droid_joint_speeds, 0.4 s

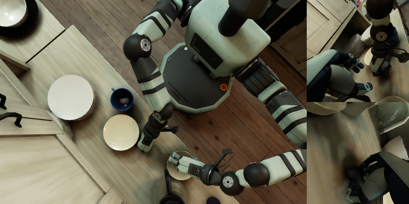R joints 116 -9 63 82 55 8 -23, 536 100 9, 7 -12 -99, 91 41 1, 14, tips 14 22 90, 14 60 92, 5 37 56, -8 35 50. L joints 151 65 49 107 39 -38 -78, 470 219 199, 8 -27 -96, -55 79 -27, 32, tips 12 -17 105, 20 -61 105, 6 -62 105, -8 -34 55. Torso joints 577. Camera 475 94 1048, -8 -10 -99, -73 68 -1

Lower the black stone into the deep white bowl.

[0.04, -0.03, 0.04, 0.00, 0.04, -0.03, 0.04, 0.87, 0.000, 0.003, 0.000, 0.000, 0.000, 0.000, 0.000, 0.000, 0.000, 0.000, 0.000, 0.000, -0.02, 0.06, 0.00, 0.06, -0.06, 0.06, -0.04, 0.56, 0.001, 0.006, 0.002, -0.001, -0.003, 0.001, 0.000, -0.005, 0.000, 0.000, 0.000, 0.000, 0.000]
